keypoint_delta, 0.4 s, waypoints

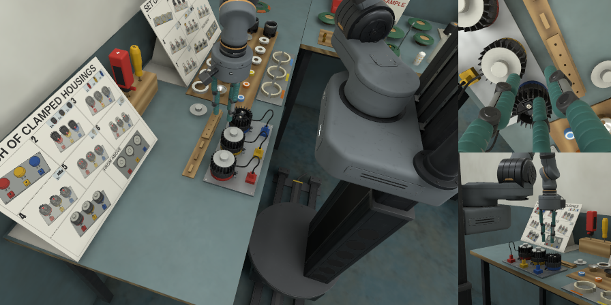R 49 599 631, 0 100 0, -100 0 2, 36. Base. Camera 1521, 8 78 62, 99 -10 0

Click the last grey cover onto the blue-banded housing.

R431513596493500475506500526 B500500500
